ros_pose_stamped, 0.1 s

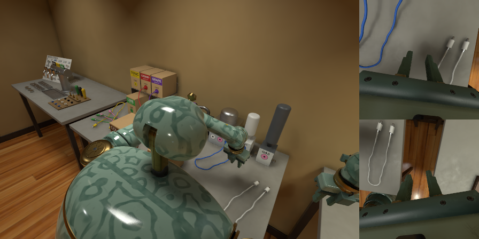R 493 -376 226, 24 8 -97, 35 -94 1, 30. L 602 -58 109, 34 -6 -94, -19 -98 0, 29. Base. Camera -96 -198 732, 70 50 -51, 60 -80 4
right_pose: {position: {x: 0.4933, y: -0.3764, z: 0.2258}, orientation: {x: -0.975, y: -0.177, z: -0.129, w: 0.020}}
right_gripper: {position: 0.0304}
left_pose: {position: {x: 0.6022, y: -0.0584, z: 0.1094}, orientation: {x: 0.980, y: -0.095, z: 0.172, w: 0.015}}
left_gripper: {position: 0.0291}
base: {forward: 0.0000, left: 0.0000, turn_left: 0.000}

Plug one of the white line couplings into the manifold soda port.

right_pose: {position: {x: 0.4932, y: -0.3778, z: 0.2253}, orientation: {x: -0.975, y: -0.177, z: -0.129, w: 0.020}}
left_pose: {position: {x: 0.6021, y: -0.0594, z: 0.1094}, orientation: {x: 0.980, y: -0.095, z: 0.172, w: 0.014}}
base: {forward: 0.0016, left: -0.0216, turn_left: 0.002}
